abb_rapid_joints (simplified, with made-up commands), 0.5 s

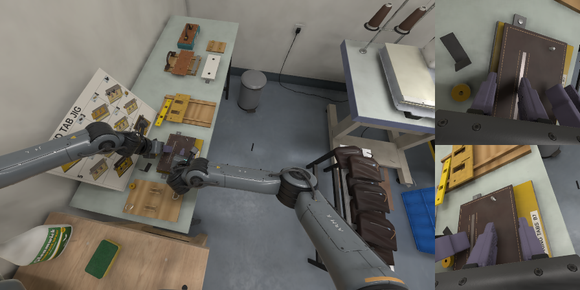R joints 53 0 -90 86 -32 -80 -39, 479 146 868, 73 8 -68, -16 -95 -28, 35. L joints 82 60 -110 106 -40 -9 -55, 497 248 866, 29 -32 -90, -15 -95 28, 35. Torso joints 440. Base. Camera 220 2 1550, 41 2 -91, 4 -100 0
T_ROB_R: MoveAbsJ [52.5,0.3,-90.0,86.4,-32.5,-80.1,-39.1], v10, fine, tool0;
T_ROB_R: g_MoveTo 35.1;
T_ROB_L: MoveAbsJ [82.3,59.6,-109.9,106.3,-39.5,-9.0,-55.5], v10, fine, tool0;
T_ROB_L: g_MoveTo 34.9;
Set_torso [440.1];
Set_base [0.0,0.0,0.0];

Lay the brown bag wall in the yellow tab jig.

T_ROB_R: MoveAbsJ [52.2,0.4,-88.4,87.6,-33.3,-80.6,-39.6], v30, fine, tool0;
T_ROB_R: g_MoveTo 33.8;
T_ROB_L: MoveAbsJ [83.0,60.0,-109.3,107.2,-40.4,-8.2,-54.9], v30, fine, tool0;
T_ROB_L: g_MoveTo 33.6;
Set_base [0.0,0.2,0.0];
